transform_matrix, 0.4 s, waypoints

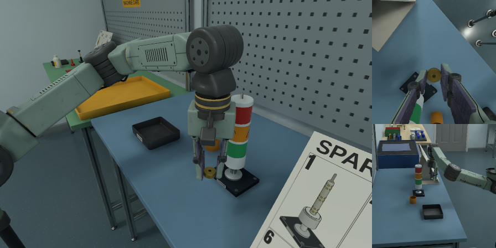R 691 -143 122, 0 0 -100, -87 50 0, 26. Base. Camera 536 -465 429, 27 83 -49, 95 -32 -2
matrix: -0.496 -0.868 0.004 0.691 -0.868 0.496 0.002 -0.143 -0.004 -0.003 -1.000 0.122; gripper: 0.026
base: 0.000 0.000 0.000

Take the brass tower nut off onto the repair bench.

matrix: -0.618 -0.786 0.005 0.680 -0.786 0.618 0.001 -0.150 -0.003 -0.003 -1.000 0.036; gripper: 0.020
